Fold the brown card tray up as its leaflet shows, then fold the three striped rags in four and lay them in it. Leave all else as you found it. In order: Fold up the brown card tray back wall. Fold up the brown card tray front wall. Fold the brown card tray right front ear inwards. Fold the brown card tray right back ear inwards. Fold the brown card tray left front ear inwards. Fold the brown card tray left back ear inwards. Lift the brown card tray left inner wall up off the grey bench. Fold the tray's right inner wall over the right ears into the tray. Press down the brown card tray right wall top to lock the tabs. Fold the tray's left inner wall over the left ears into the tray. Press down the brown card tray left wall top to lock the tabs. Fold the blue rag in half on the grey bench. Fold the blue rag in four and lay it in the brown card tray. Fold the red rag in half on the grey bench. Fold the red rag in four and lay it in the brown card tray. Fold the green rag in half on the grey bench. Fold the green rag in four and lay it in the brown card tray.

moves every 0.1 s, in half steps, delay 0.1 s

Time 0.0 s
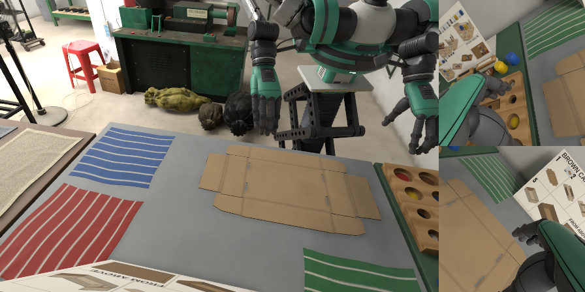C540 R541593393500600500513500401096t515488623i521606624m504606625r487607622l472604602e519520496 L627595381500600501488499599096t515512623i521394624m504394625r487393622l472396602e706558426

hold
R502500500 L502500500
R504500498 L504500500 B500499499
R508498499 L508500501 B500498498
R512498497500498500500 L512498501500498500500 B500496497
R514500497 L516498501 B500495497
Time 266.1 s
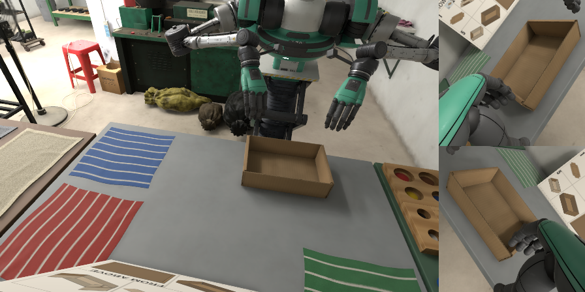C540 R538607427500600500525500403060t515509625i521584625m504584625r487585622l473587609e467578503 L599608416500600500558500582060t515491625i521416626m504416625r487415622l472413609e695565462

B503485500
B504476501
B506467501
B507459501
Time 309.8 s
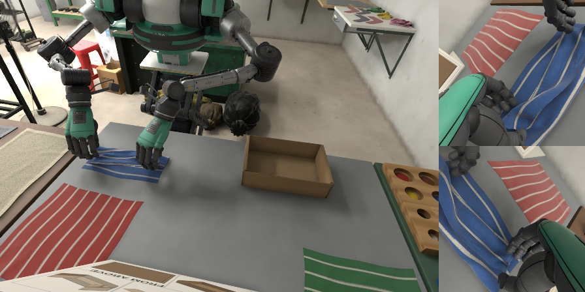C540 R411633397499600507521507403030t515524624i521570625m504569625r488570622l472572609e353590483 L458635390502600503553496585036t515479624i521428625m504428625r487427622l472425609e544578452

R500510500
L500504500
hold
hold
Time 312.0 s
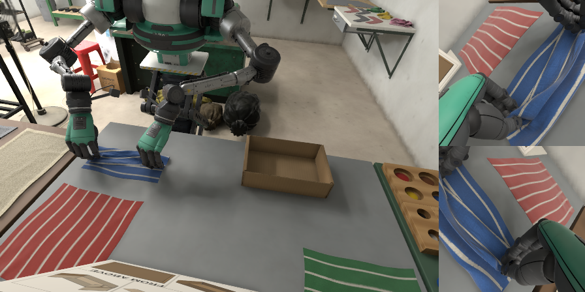C540 R412635394499600507521507403000t515539626i522550625m504548626r488547622l473549610e355591482 L458636389502600503553496585000t515460625i521445626m504446625r487453621l472448609e543579452

Rt501514495i499494498m501496498 Lt500497499i500505499m500506500
Lt500493498i499506498m500502499
Rt501511496m500496498 Lt500487496i499509497m501503498
Lt501483495i499509497m501503497
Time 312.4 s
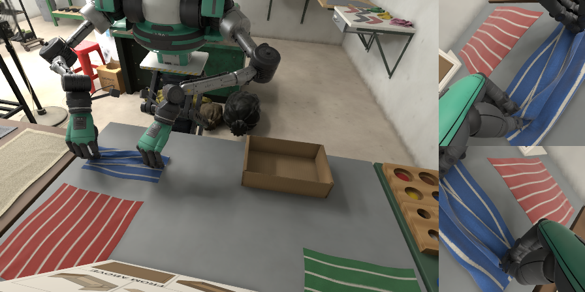C540 R412635394499600507521507403000t515542625i521550625m504548626r488547622l473549610e355591482 L458636389502600503553496585000t515462626i521448626m503450627r487453621l472451609e543579452

hold
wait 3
R502492500498500500500t501509497i499495498m501498499r500501500l499501500
R502488500496500500500t501499499i500504500m500507500r499508501l499505500
R500484500494500500500t501486500i501514501m500517500r500515501l498518501
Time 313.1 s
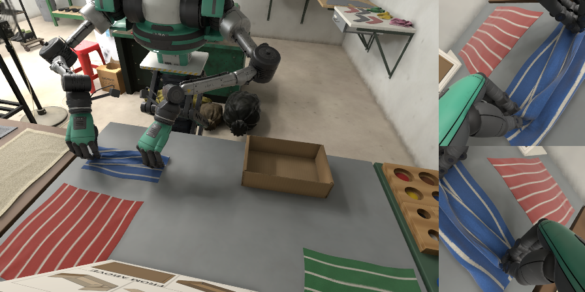C540 R412635394499600507521507403000t514542624i521550626m504547626r488547622l473549610e355591482 L458636389502600503553496585000t515460626i522448626m504448626r487453621l472451609e543579452

R498486502t500479500i500519500m500521500r500518500l499521500
R500490500496500498500t500481501i499517500m500517500l500515500
Rt500490500i499510499m500510500r501508499
Rr500507499l501505499
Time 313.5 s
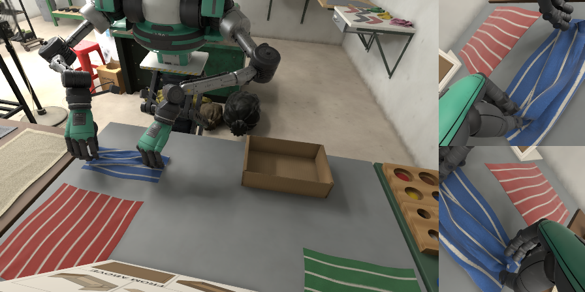C540 R412632394500600503521503402030t515524625i521569626m504569625r487566622l472570610e354590483 L458636389502600503553496585000t515460626i522448626m504448626r487453621l472451609e543579452

R500498498
R502498498
R502496498498500500500
R502498498
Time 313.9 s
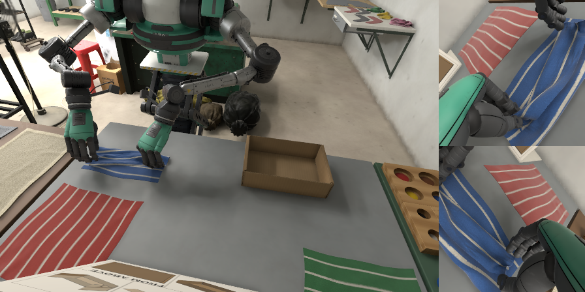C540 R412632394500600503521503402034t515522624i521571625m504572625r487572621l472574609e354590483 L458636389502600503553496585000t515460626i522448626m504448626r487453621l472451609e543579452

hold
R502500498
R500498498
hold
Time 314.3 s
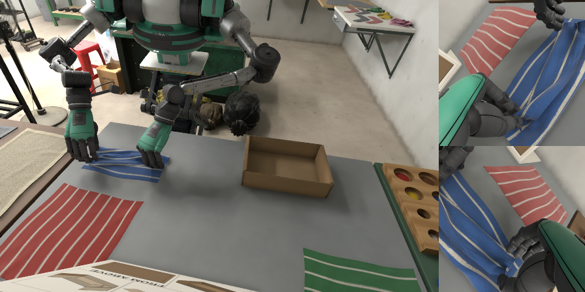C540 R413632393500600502521502402034t515522624i521571625m504572625r487572621l472574609e354590482 L458636389502600503553496585000t515460626i522448626m504448626r487453621l472451609e543579452

R500498500
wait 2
R504502500498502500500t500499500i500502500m500501500r500502500l500501500
R506506500498504500500
R508508499500506500500i500501500e504498496
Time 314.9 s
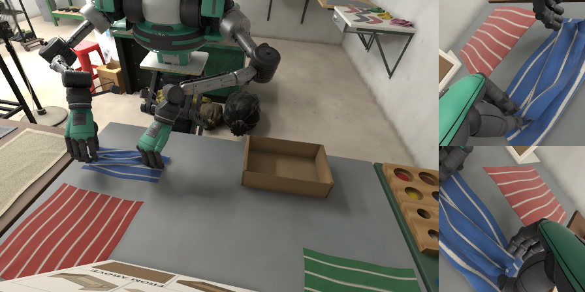C540 R413632393500600502520502402036t515522624i521573625m504572625r487573621l472575609e355591482 L458636389502600503553496585000t515460626i522448626m504448626r487453621l472451609e543579452

R506506498t500499500
R504506498
R502510500 L500500500
R500510500
